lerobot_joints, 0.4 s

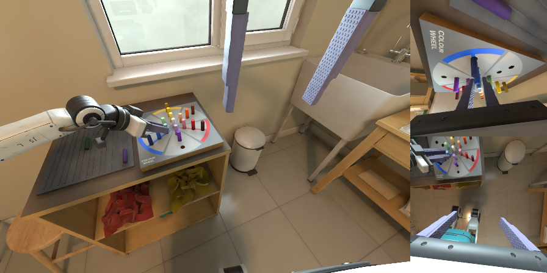R joints 148 35 -109 102 -41 98 -117, 343 -147 324, 0 0 -100, 0 -100 0, 128. L joints 76 45 -82 98 -107 44 10, 604 88 58, 49 -51 -71, 72 70 0, 24. Torso joints 259. Base. Camera 150 -12 451, 70 -10 -71, -15 -99 0
{"right_j1.pos": 148.1, "right_j2.pos": 34.9, "right_j3.pos": -108.6, "right_j4.pos": 102.0, "right_j5.pos": -41.4, "right_j6.pos": 98.1, "right_j7.pos": -117.4, "right_grip.pos": 100, "left_j1.pos": 76.1, "left_j2.pos": 44.6, "left_j3.pos": -82.5, "left_j4.pos": 97.7, "left_j5.pos": -106.8, "left_j6.pos": 44.3, "left_j7.pos": 9.5, "left_grip.pos": 18, "t1.pos": 259.4, "forward.pos": 0.0, "left.pos": 0.0, "turn_left.pos": 0.0}

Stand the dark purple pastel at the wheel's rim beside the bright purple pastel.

{"right_j1.pos": 148.1, "right_j2.pos": 34.9, "right_j3.pos": -108.6, "right_j4.pos": 102.1, "right_j5.pos": -41.4, "right_j6.pos": 98.1, "right_j7.pos": -117.4, "right_grip.pos": 100, "left_j1.pos": 81.4, "left_j2.pos": 47.7, "left_j3.pos": -81.3, "left_j4.pos": 101.3, "left_j5.pos": -101.7, "left_j6.pos": 51.8, "left_j7.pos": 2.4, "left_grip.pos": 18, "t1.pos": 259.4, "forward.pos": 0.1, "left.pos": 0.0, "turn_left.pos": 0.0}
